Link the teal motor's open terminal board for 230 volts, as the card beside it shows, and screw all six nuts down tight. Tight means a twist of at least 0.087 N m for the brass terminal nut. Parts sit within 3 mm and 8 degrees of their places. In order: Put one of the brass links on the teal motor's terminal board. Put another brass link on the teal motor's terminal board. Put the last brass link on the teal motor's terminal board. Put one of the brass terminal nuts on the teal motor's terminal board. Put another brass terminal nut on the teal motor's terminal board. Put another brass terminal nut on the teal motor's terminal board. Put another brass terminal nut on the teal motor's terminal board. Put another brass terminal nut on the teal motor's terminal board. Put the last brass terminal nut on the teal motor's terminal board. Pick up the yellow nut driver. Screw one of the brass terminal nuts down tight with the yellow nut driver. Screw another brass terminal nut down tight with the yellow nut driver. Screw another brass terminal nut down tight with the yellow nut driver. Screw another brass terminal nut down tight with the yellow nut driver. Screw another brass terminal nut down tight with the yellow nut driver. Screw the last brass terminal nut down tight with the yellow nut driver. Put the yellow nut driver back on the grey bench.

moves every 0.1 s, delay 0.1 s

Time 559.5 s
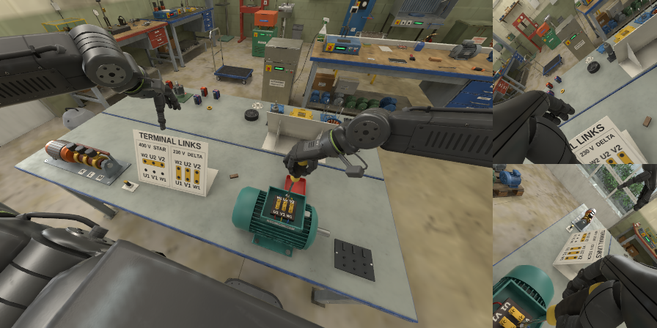C550 R543589319503600506406501534021t513519604i521548605m503557605r490547602l477547592e613524260 L450565351500600500487500401081t513510603i518411604m503410605r489410602l476412586e390521278

R516500493t504531489i496485494
hold
hold
hold
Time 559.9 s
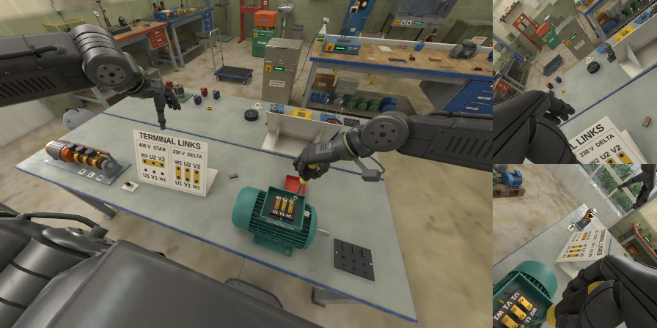C550 R548590317503600506406501534021t514520605i521549606m503557605r490547602l477547592e617525256 L450565351500600500487500401081t513510603i518411604m503410605r489410602l476412586e389521278

hold
R500491500500507497500
R503484501499514495500i496483492m501487495
R515477502499519493500
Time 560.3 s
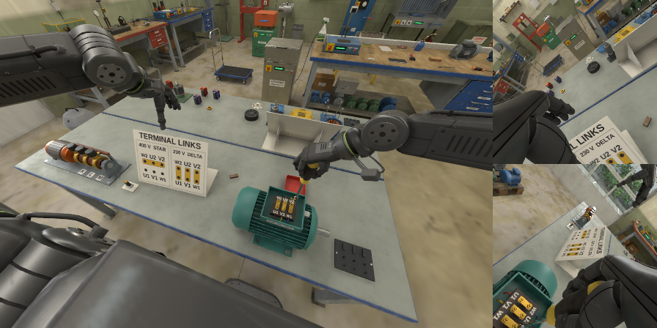C550 R548588317505600505407503537021t514520605i521549606m503557605r490547602l477547592e616525255 L450565351500600500487500401081t513510603i518411604m503410605r489410602l476412586e390521278

R530477502499520493500e499474482
R544481502499520493500e504480477
R551488502499520492500e509491477
R554495502500520492500e513503479
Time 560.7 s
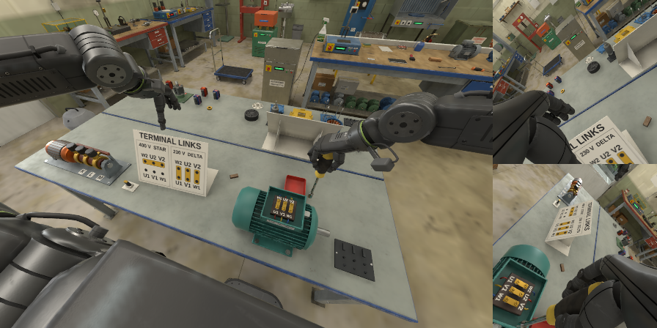C550 R558582318514599501419510558020t514519605i521549605m504557605r490547602l477547592e616516250 L450565351500600500487500401081t513510603i518411604m503410605r489410602l476412586e390522278

R555500503500520492500e515511481
R556504503501520491500e514514483
R555508503501520491500e514517485
R554511503502519491500e513518487
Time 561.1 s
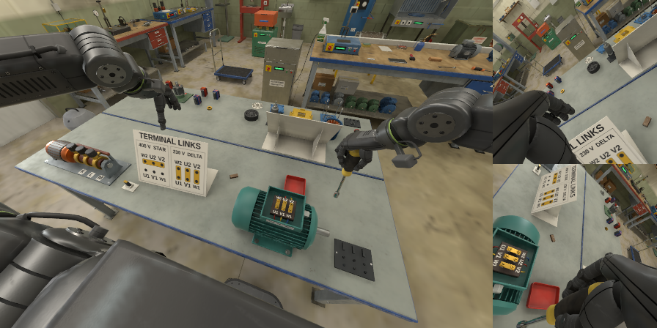C550 R574581320521598498434516573020t514519605i521549605m504557605r490547602l477547592e620518243 L450565351500600500487500401081t513510603i518411604m503410605r489410602l476412586e389521278

R554514503502519491500e512520489
R555517502502519490500e510518491
R555519502503520490500e509520493
R554521503503519490500e508520495
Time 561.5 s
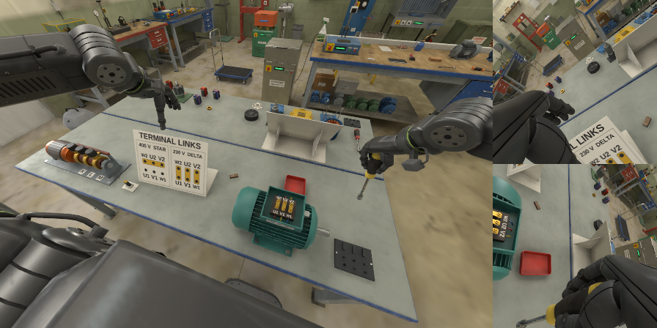C550 R596587321531595493457521588020t514519605i521548605m504557605r490547602l477547592e625524239 L450565351500600500487500401081t513510603i518411604m503410605r489410602l476412586e390521278

R553523503504519490500
R553525503504519490500
R553527502505519490500t503531488i495483492e505522500
R552529502505519490500
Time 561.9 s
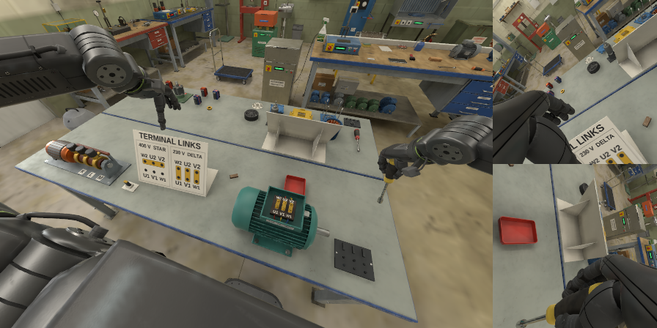C550 R614595322539591489480520596020t514519605i521548605m504557605r490547602l477547592e627530237 L450565351500600500487500401081t513510603i518411604m503410605r489410602l476412586e389521278

R552531502505518489500
R552533503506518489500
R551535503506518489500
R550536503507518489500
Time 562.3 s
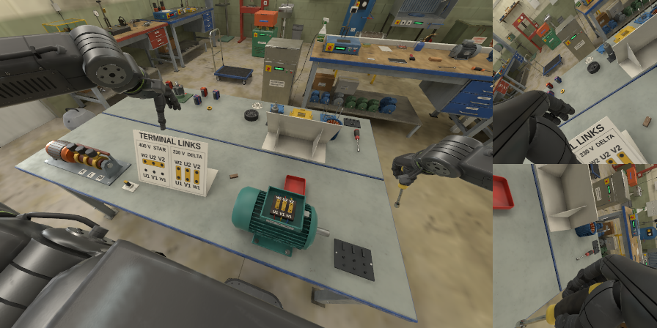C550 R632605324546587485504515599020t514519605i521549605m504557605r490547602l477547592e628537237 L450565351500600500487500401081t513510603i518411604m503410605r489410602l476412586e389522278

R548537502507517489500
R539533502508517489500e496527516
R529528502507516489500
R516518501505511492500
